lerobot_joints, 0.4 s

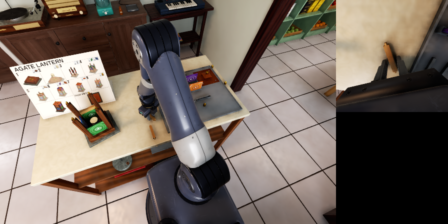R joints -11 53 97 0 30 -20, 469 76 16, 1 0 -100, 52 -85 1, 28. Torso joints 535. Base. Camera 8 131 757, 52 -18 -84, -33 -94 0
{"j1.pos": -10.6, "j2.pos": 52.5, "j3.pos": 97.3, "j4.pos": -0.4, "j5.pos": 29.8, "j6.pos": -20.3, "grip.pos": 25, "t1.pos": 534.8, "forward.pos": 0.0, "left.pos": 0.0, "turn_left.pos": 0.0}

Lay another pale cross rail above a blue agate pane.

{"j1.pos": -10.6, "j2.pos": 52.5, "j3.pos": 97.2, "j4.pos": -0.5, "j5.pos": 30.0, "j6.pos": -20.3, "grip.pos": 0, "t1.pos": 534.7, "forward.pos": 0.0, "left.pos": 0.1, "turn_left.pos": 0.0}
